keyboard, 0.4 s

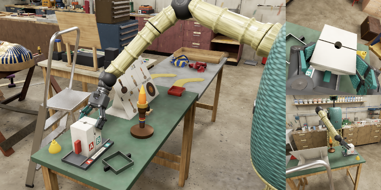R -236 596 994, -31 73 -61, -89 0 45, 88. Camera 733, 0 41 91, 100 -1 0

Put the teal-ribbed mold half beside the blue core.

> a1 f1 s3 x13
